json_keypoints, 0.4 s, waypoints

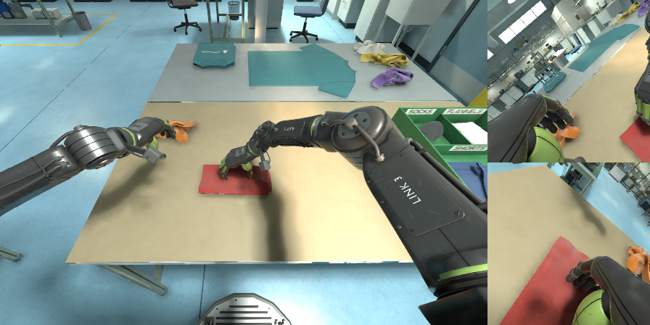R 546 25 829, 0 -1 -100, 3 100 -1, 69, tips 15 5 124, 21 89 126, 4 89 125, -13 90 122, -28 90 109. L 518 225 1019, 33 -8 -94, -91 24 -33, 50, tips 15 -15 125, 21 -79 125, 4 -80 126, -13 -80 121, -27 -82 109. Base. Head 0 50. Camera 101 2 1440, 64 0 -77, 0 -100 0
{"right": {"points": [546.3, 25.9, 949.1, 544.6, -19.5, 829.4, 547.1, 69.9, 828.9], "thumb": [14.6, 4.6, 124.3], "index": [21.1, 88.9, 125.6], "middle": [4.3, 89.2, 125.1], "ring": [-12.9, 90.1, 121.9], "little": [-27.7, 90.2, 108.6]}, "left": {"points": [479.0, 234.1, 1131.9, 486.4, 232.9, 1007.2, 549.7, 216.1, 1030.4], "thumb": [15.0, -14.8, 124.7], "index": [21.2, -79.3, 125.3], "middle": [3.8, -79.5, 125.5], "ring": [-12.8, -80.2, 121.5], "little": [-27.5, -82.2, 109.4]}, "base": [0.0, 0.0, 0.000], "head": [0.001, 0.872]}

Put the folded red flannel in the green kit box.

{"right": {"points": [545.8, 26.5, 939.2, 543.9, -18.2, 819.3, 547.1, 70.9, 819.2], "thumb": [14.6, 4.4, 124.3], "middle": [4.5, 88.9, 125.2], "ring": [-12.9, 90.3, 121.9], "little": [-27.6, 90.3, 108.5]}, "left": {"points": [479.0, 235.1, 1131.6, 487.1, 233.7, 1007.0, 549.8, 217.2, 1030.3], "thumb": [15.1, -14.7, 124.7], "index": [21.2, -79.1, 125.3], "middle": [3.9, -79.2, 125.5], "little": [-27.4, -82.3, 109.4]}, "base": [-0.2, 0.2, 0.000]}
